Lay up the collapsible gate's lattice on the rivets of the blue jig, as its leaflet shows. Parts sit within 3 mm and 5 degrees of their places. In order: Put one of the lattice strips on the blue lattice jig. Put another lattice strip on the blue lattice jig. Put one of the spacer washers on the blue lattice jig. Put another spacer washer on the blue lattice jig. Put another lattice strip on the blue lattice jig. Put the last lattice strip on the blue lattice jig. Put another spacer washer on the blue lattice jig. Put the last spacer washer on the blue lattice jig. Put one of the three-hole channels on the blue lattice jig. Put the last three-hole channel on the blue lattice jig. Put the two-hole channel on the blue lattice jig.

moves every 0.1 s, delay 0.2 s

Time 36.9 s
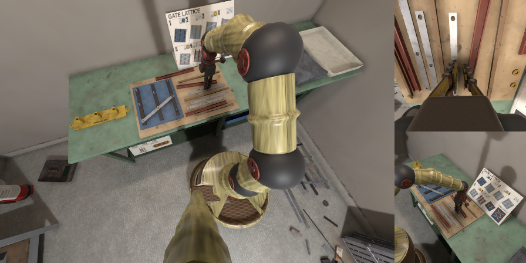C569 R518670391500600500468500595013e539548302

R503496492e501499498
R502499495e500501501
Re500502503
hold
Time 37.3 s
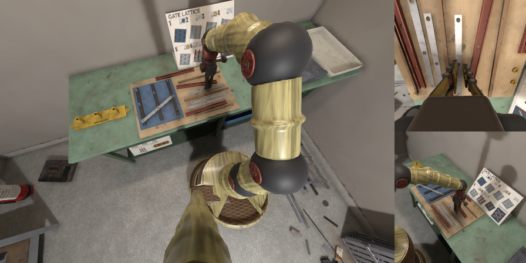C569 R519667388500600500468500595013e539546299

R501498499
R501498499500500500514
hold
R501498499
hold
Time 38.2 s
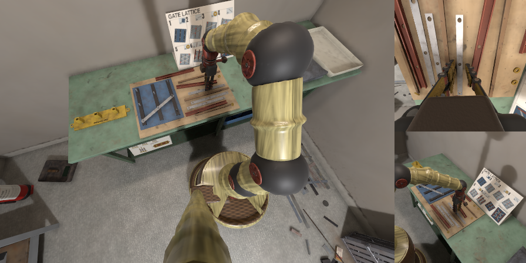C569 R519667387500600500468500595027e539545299

R501506499500504500500
R501508499
R501508499
R501506499
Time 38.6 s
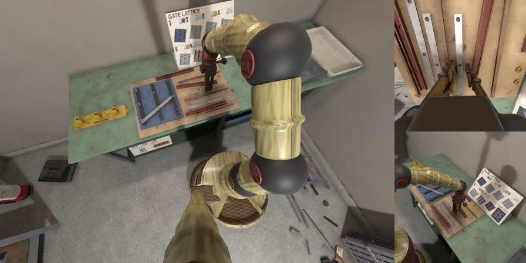C569 R519669387500600500471500596027e539546299

R501503499
R501500499
R501499499
hold
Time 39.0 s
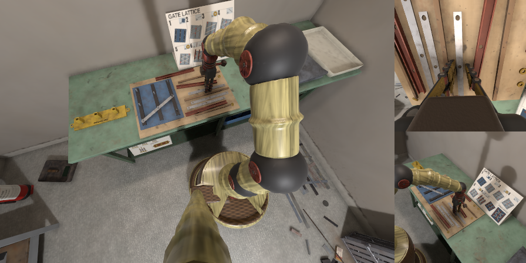C569 R519672387500600500471500596027e539547300

hold
R501499499500500500483
R501500499
hold
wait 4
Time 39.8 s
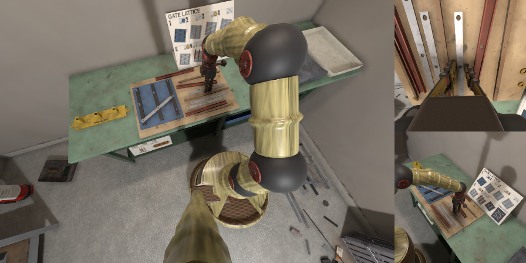C569 R519672387500600499471501596018e539547301

hold
hold
hold
R500487500
R499474500
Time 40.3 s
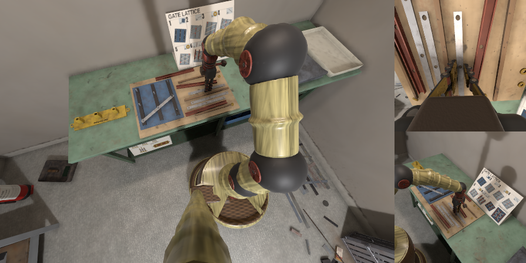C569 R519672387500600499471501596018e539547301

R493457498501497500500
R484451496500493500500
R469459494500491500500
R455474493499490500500
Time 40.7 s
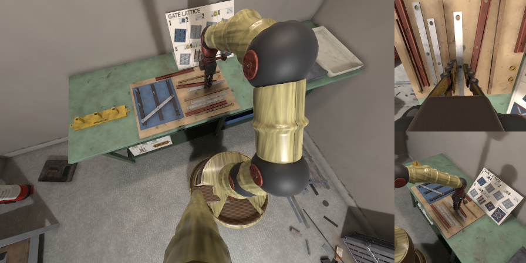C569 R517661387500600500469500595018e539544296

R446488492499490500500
R443494492500491501500
R444498491500491501500
R444498491500491501500
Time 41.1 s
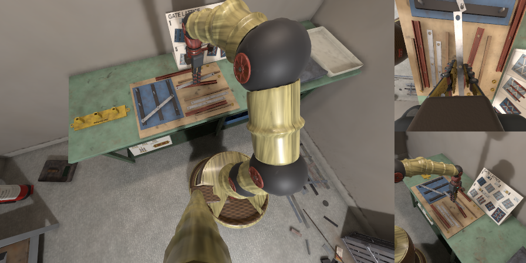C569 R497651384501600500456501590018e534542294

R444498491500491501500
R444498491500491501500
R444498491500491501500
R444499491500491501500
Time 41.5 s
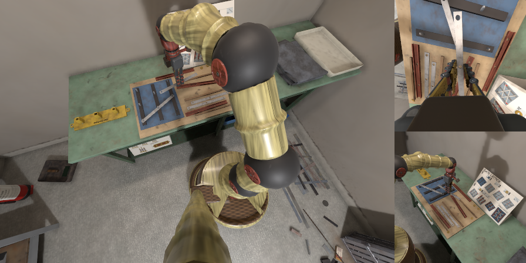C569 R474651381502600500444501583018e525544296

R445502491500490501500
R447506491500491501500
R456512492500492501500
R468517494500493501500
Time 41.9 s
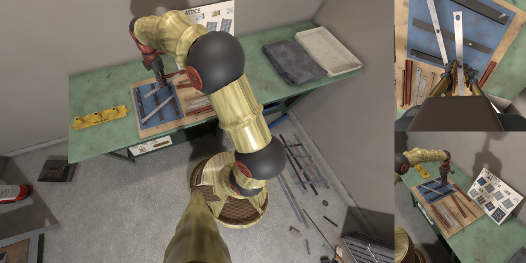C569 R450652377502600500433501574018e513549299

R482518497500495502500
R493514498500497502500
R500507499
hold
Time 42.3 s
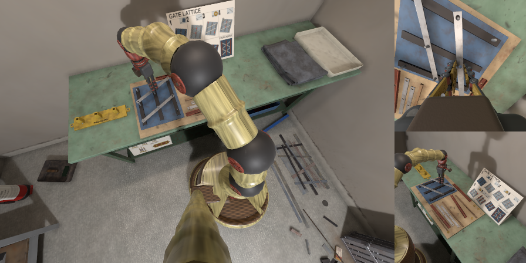C569 R438660375501600500427501568018e505555302

R501498499500500500500
R501498499
hold
R500499499
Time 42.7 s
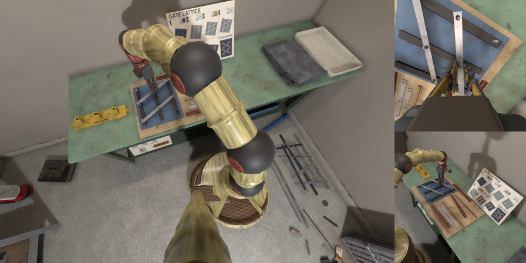C569 R438661375501600499426501568018e504555302

R500501499499500499500
R500503499
R500504499
R501504499
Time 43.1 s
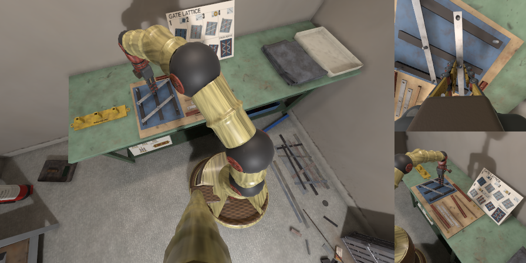C569 R438662375501600499427502568018e504556303

R502503499
R501504499
R501504499
R501504499
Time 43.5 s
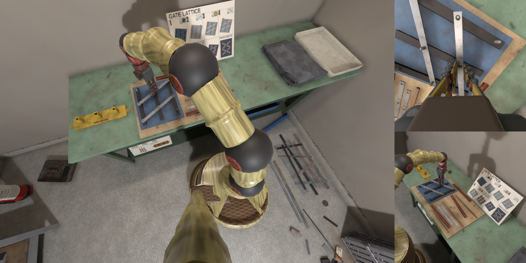C569 R438665375502600498427502568018e503557303

R501503499
R501503499
R501502499
R501501499
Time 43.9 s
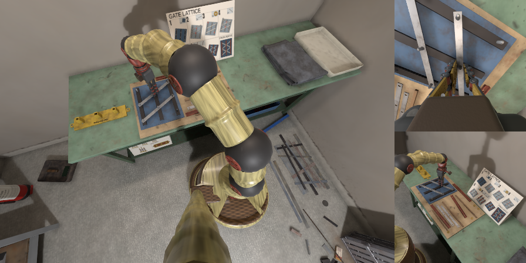C569 R438667375502600498427502568018e503558304

hold
hold
R501499499500500500514
hold
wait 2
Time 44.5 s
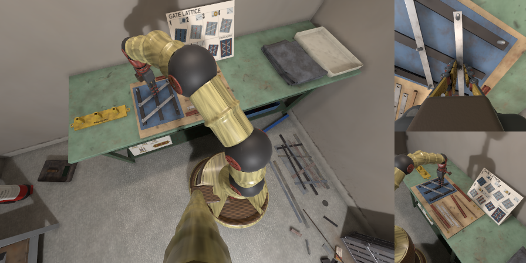C569 R438668375501600499427502568018e502558304

hold
hold
R501493499
R501481499
